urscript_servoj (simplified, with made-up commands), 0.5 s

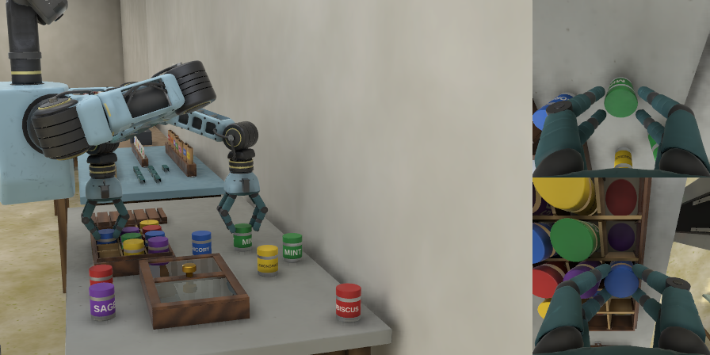R joints 105 -2 -109 123 93 -66 -45, 213 49 67, 0 -1 -100, -98 21 0, 26, tips 19 -21 131, 19 22 130, -19 21 130, -19 -20 131. L joints 93 -5 -110 55 -76 75 45, 525 -47 63, 0 0 -100, 98 -21 0, 42, tips 19 29 131, 19 -29 131, -19 -29 131, -19 29 131. Torso joints 682. Base. Camera -191 -1530 502, 46 87 -19, 88 -47 -1
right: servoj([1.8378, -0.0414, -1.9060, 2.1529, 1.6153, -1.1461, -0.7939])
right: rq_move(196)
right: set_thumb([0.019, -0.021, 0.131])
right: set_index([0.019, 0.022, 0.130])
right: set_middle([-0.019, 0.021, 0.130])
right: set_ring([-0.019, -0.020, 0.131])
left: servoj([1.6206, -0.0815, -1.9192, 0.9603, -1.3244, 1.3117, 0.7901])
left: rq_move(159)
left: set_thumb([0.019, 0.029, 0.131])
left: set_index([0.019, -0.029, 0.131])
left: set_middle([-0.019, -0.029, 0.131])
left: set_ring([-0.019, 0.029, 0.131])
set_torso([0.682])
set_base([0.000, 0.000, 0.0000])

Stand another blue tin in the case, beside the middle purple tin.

right: servoj([1.8382, -0.0415, -1.9057, 2.1537, 1.6150, -1.1465, -0.7923])
right: rq_move(183)
right: set_thumb([0.018, -0.024, 0.131])
right: set_index([0.019, 0.025, 0.130])
right: set_middle([-0.019, 0.025, 0.130])
right: set_ring([-0.019, -0.024, 0.131])
left: servoj([1.6160, -0.0835, -1.9212, 0.9566, -1.3261, 1.3085, 0.7890])
left: rq_move(190)
left: set_thumb([0.019, 0.021, 0.131])
left: set_index([0.019, -0.023, 0.131])
left: set_middle([-0.019, -0.023, 0.131])
left: set_ring([-0.019, 0.022, 0.131])
set_base([0.000, 0.000, 0.0001])
